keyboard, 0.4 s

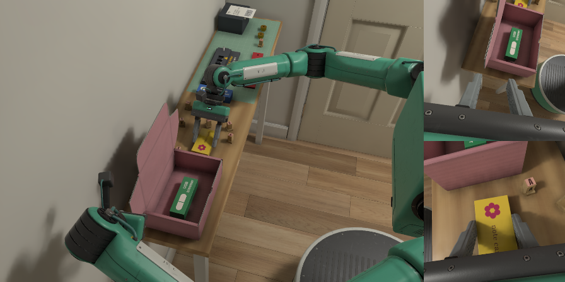R -21 948 871, -20 77 -61, -95 1 32, 55. L -176 770 478, 11 76 64, 99 0 -17, 40. Base. Camera 975, 0 74 68, 100 0 0

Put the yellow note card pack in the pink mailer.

R> r66 s31 q1 x4
